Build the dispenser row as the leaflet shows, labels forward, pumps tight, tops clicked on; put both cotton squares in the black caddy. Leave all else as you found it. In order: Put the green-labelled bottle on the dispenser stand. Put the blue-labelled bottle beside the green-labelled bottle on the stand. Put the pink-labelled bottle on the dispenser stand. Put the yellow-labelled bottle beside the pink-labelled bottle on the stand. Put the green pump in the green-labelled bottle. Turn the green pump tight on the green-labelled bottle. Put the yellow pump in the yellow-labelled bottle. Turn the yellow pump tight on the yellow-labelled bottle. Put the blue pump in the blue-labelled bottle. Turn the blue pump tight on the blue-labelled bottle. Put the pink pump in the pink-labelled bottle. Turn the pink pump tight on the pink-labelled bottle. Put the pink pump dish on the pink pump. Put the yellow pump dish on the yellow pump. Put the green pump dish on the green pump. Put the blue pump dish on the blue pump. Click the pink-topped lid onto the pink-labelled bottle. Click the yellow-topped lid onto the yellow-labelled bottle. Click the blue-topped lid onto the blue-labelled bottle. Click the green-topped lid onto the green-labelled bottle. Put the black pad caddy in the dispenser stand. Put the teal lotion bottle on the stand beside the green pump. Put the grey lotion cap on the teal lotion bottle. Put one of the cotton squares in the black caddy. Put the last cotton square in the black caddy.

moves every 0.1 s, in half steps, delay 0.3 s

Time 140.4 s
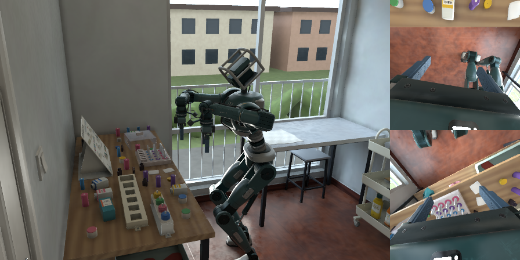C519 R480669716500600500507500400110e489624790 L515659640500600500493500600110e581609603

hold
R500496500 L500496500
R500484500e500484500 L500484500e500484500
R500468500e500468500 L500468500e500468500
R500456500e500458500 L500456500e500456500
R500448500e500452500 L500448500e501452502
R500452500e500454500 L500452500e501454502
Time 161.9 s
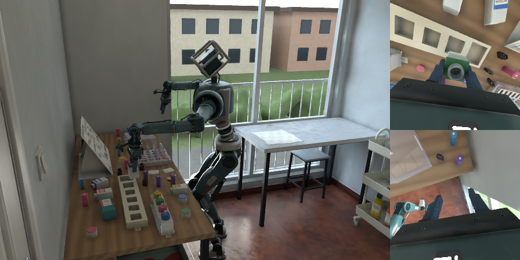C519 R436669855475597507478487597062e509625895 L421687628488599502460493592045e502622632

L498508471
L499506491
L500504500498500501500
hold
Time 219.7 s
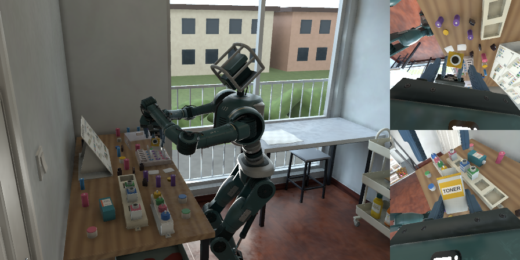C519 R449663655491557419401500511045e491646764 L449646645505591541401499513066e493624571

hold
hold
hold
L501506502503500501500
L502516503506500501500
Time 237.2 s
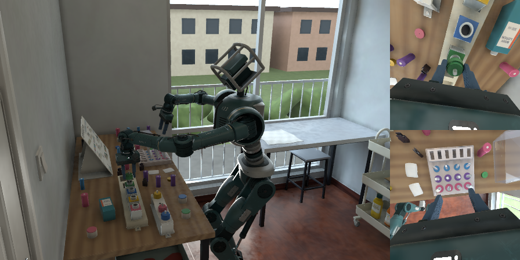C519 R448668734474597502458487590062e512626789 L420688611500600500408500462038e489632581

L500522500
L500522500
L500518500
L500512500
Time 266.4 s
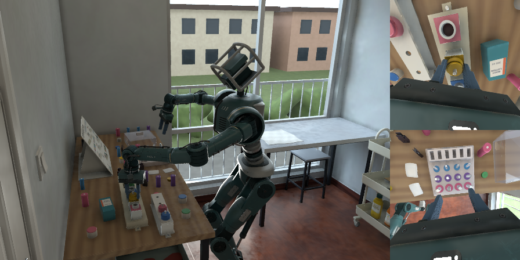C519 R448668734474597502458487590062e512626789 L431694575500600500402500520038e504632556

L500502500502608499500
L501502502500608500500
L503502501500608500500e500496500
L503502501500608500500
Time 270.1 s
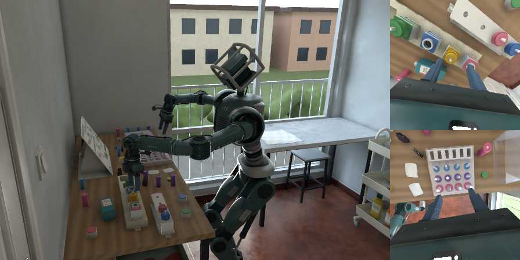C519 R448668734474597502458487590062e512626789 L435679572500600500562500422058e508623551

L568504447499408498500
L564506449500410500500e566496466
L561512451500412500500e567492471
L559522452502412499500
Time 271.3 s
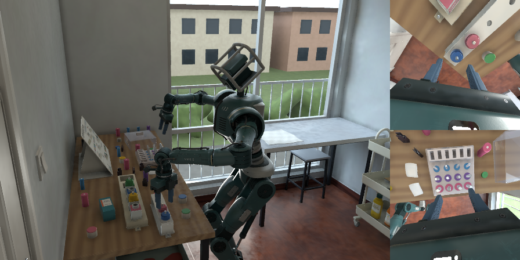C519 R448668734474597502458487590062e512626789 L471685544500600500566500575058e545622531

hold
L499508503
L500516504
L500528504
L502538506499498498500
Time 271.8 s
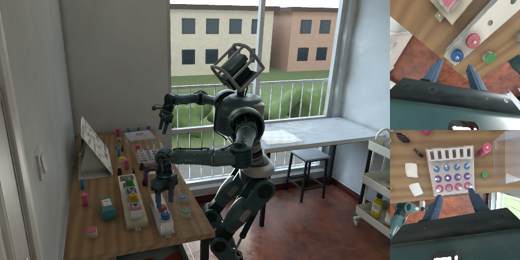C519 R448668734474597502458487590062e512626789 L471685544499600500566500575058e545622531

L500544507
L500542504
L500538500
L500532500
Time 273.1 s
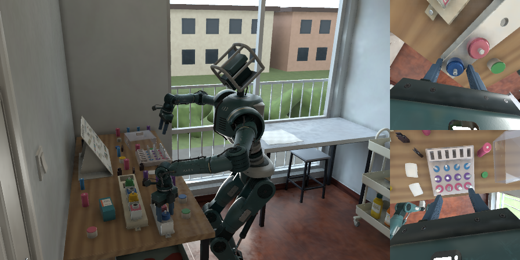C519 R448668734474597502458487590062e512626789 L471701545500600500566500575058e542626532

hold
hold
hold
hold
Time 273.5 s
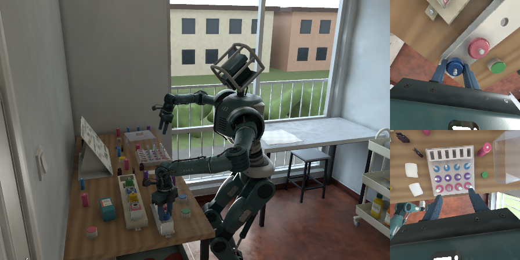C519 R448668734474597502458487590062e512626789 L471701545500600500566500575039e542626532

L500490500
L500476500
L500458500
L501444502502498499500
L500434500502494499500
L500430500500484500500
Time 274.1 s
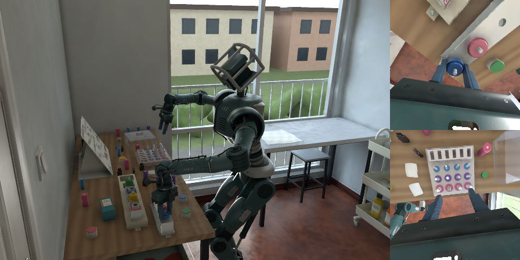C519 R448668734474597502458487590062e512626789 L471699545500600500566500575038e543626532

L498424504500460500500
L492422510500436500500e493480500
L475438528499418498500e468480506
L457460547499406498500
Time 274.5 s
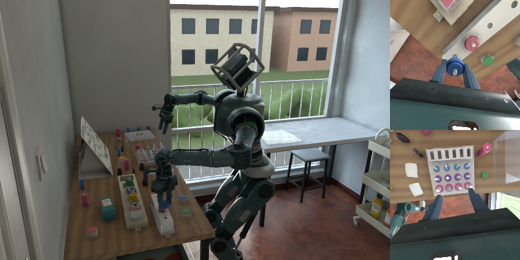C519 R448668734474597502458487590062e512626789 L471685545500600500561500579038e545623532

L439484561500402500500
L431496571500400500500
L427500576500400500500
L429500575500402500500
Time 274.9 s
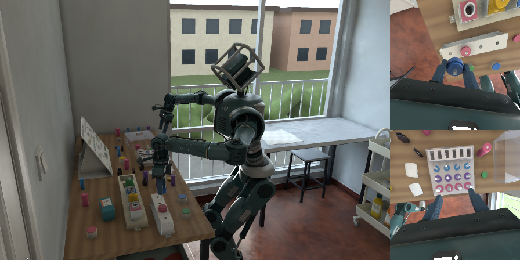C519 R448668734474597502458487590062e512626789 L465671551500600500507500600038e538619533

L432500572501404502500e425496546
L434500571501406502500
L432500572500404500500
L429502575500402500500
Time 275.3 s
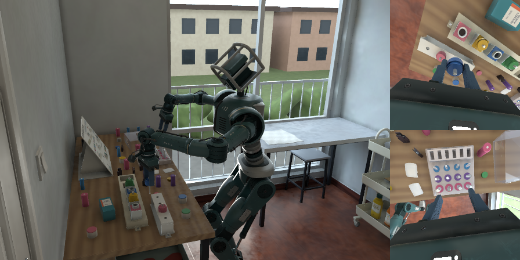C519 R448668734474597502458487590062e512626789 L450671567501600500438501578038e520621541

L433508570498402501500
L442514561498404501500
L461524542500422500500e467508548
Re499502498 L478530521500444500500e483504525
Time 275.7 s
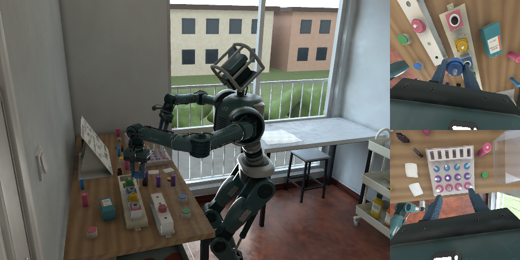C519 R448668734474597502458487590062e512626789 L435671583501600501402501518038e505620554

L493524507499468503500e494504506
L498510501e499506498
Re500498500 L500502500500498500500
L500502500
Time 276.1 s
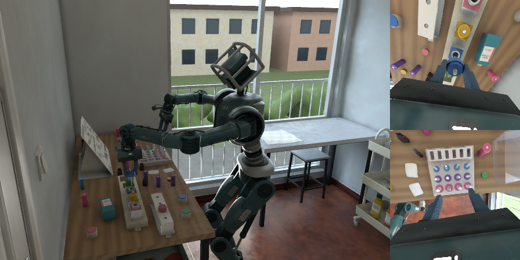C519 R448668734474597502458487590062e512626789 L426676592501600500408501461038e496622565

hold
hold
hold
hold
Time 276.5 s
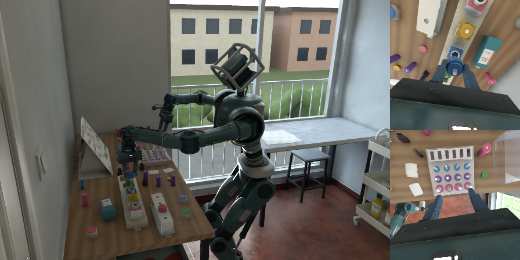C519 R448668734474597502458487590062e512626789 L426677593500600500410500456038e496622565

L502506499
L502512499
L500526500
L500536500
L500536500
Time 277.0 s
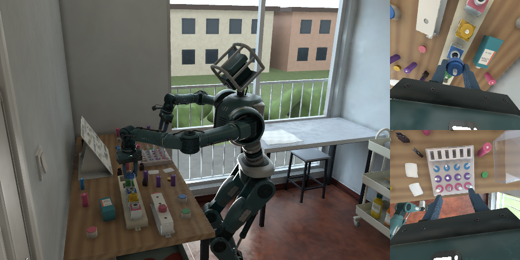C519 R448668734474597502458487590062e512626789 L426678592500600500410500456038e496622565

L500532500
L500520500
L500510500
L500504500
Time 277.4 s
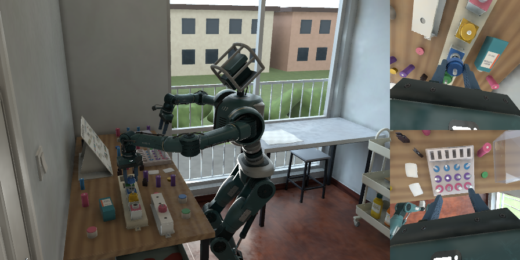C519 R448668734474597502458487590062e512626789 L426684592500600500410500456038e496625565

L500504500
hold
hold
hold
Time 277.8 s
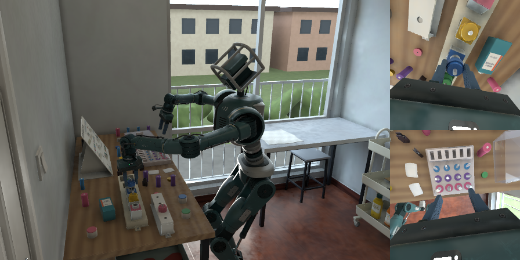C519 R448668734474597502458487590062e512626789 L426687592500600500410500456038e496627565

L500500500
L500504500
L500510500
L498516501
L498520501
L500520500
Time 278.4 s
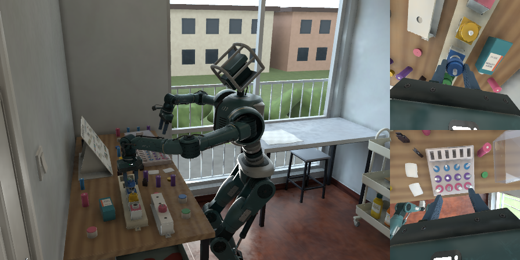C519 R448668734474597502458487590062e512626789 L426688592500600500410500456038e496627566

L502520499
L500518500
L499512498
L499506498500504500500
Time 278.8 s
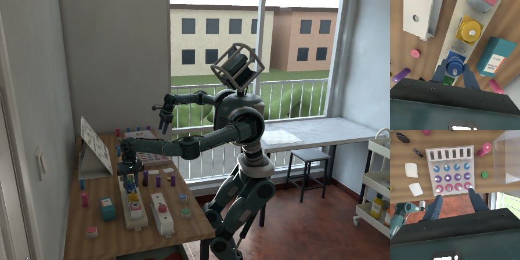C519 R448668734474597502458487590062e512626789 L426692593500600500410500456038e496629566

L500506500500526500500
L500506500500554500500
L500506500500582500500
L500506500500598500500
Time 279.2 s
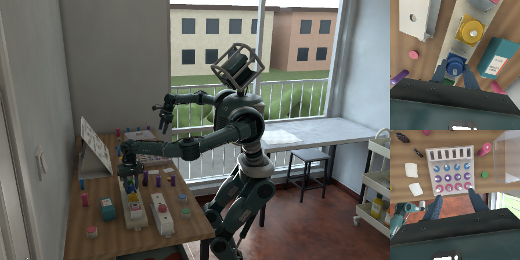C519 R448668734474597502458487590062e512626789 L426694593500600500410500457038e496630567

L500506500500606500500
L500506500500610500500e500498500
L500506500500610500500
L500506500500608500500
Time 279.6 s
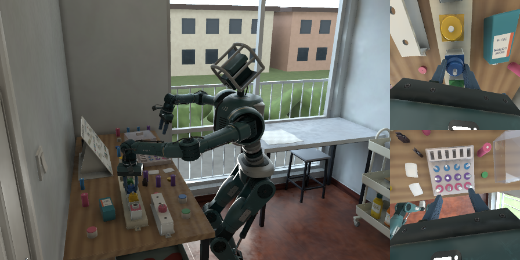C519 R448668734474597502458487590062e512626789 L426694593500600500401500510038e496631567

L500506500500608500500e502496499
L502506499501610502500
L502506499500612500500
L500506500500610500500
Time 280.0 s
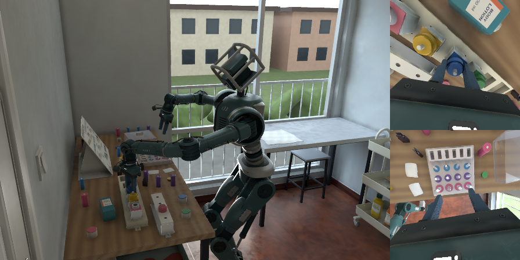C519 R448668734474597502458487590062e512626789 L426694593500600500439500579038e496630567

L500506500500610500500e498496501
L502506499500610500500
L502506499502610499500
L502506499502608499500
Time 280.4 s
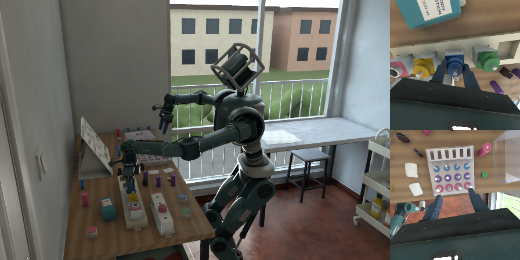C519 R448668734474597502458487590062e512626789 L426694593500600500515500599038e496630567

L502506499500608500500e502500499
L502506499500610500500
L502506499502608499500
L502506499502608499500e502500499
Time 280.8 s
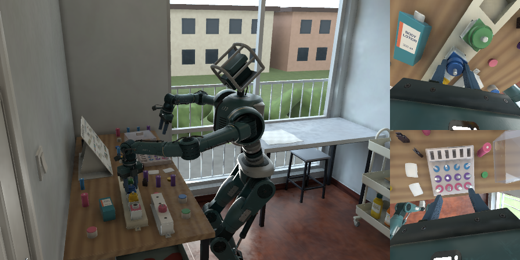C519 R448668734474597502458487590062e512626789 L426694593500600500582500557038e496629567

L502506499500610500500
L502506499500610500500
L502506499502608499500e498496501
L502506499502606499500
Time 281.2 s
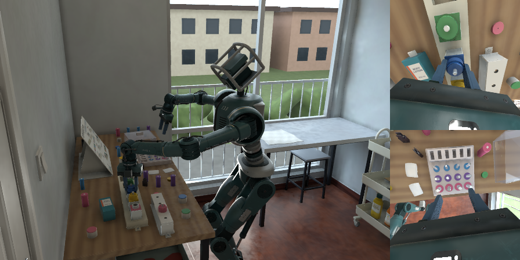C519 R448668734474597502458487590062e512626789 L426694593500600500598500480038e496629567

L502506499500592500500
L502506499500572500500
L502506499502540499500
hold
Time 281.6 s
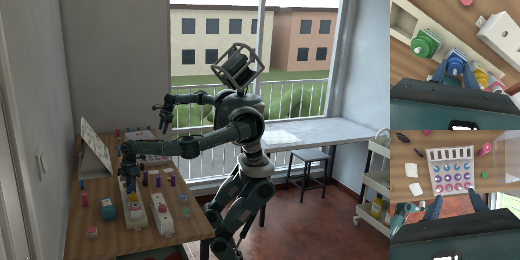C519 R448668734474597502458487590062e512626789 L426695593500600500554500416038e496628567

hold
L502506499499500498510
hold
L500502500
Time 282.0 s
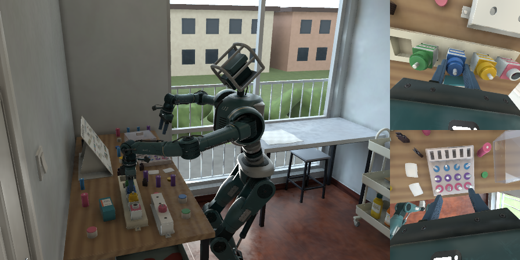C519 R448668734474597502458487590062e512626789 L426695593499600500523500403038e496629566

hold
L500498500500496500500
L500496500500474500500
L500492500500446500500
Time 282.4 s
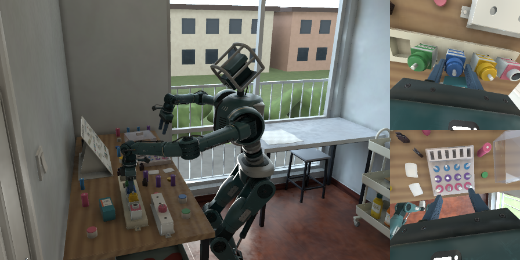C519 R448668734474597502458487590062e512626789 L426695592500600500523500403048e496629567

L500494500500420500500e499492498
L500498500500402500500
L500500500500394500500
L500500500500392500500
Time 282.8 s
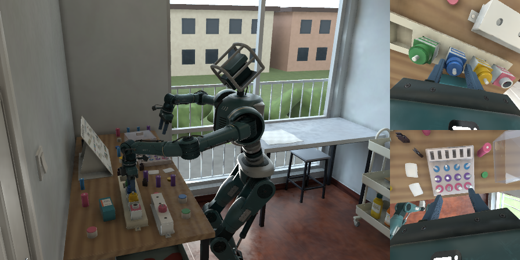C519 R448668734474597502458487590062e512626789 L426694592500600500549500413048e496629567

L500500500500392500500
L500500500499394498500e499500503
L500500500499392498500
L500500500500392500500e502500499
